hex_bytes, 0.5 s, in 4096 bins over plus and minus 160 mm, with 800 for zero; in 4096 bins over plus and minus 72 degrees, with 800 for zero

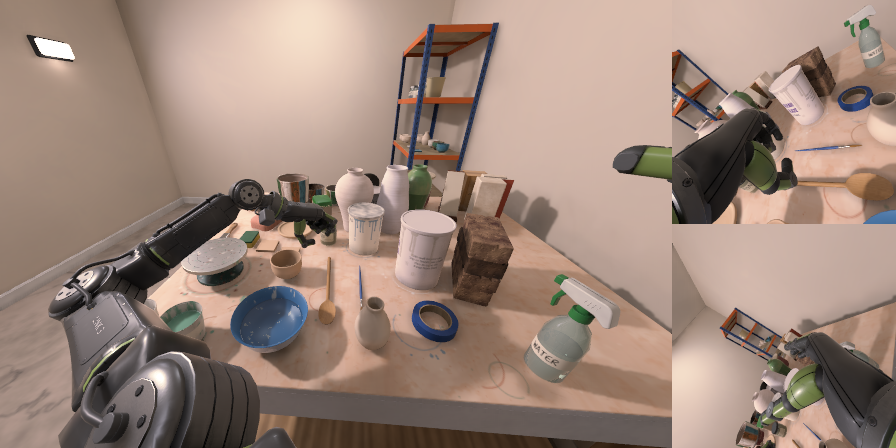R 225 31 141, -30 -3 95, 95 6 30, 96, tips 15 -12 123, 21 106 124, 4 106 125, -13 107 122, -28 104 102. L -39 323 511, 32 94 11, -86 33 -39, 17, tips 16 -24 107, 17 -70 107, 6 -43 75, -10 -40 66, -22 -39 60. Camera 521, 0 47 88, 100 0 0

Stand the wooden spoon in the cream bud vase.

7FF80580280080080000080080080080080080080080080080080080080080080071A84BC7F69F66DA69D19800800800800800800800800800800800800800800800
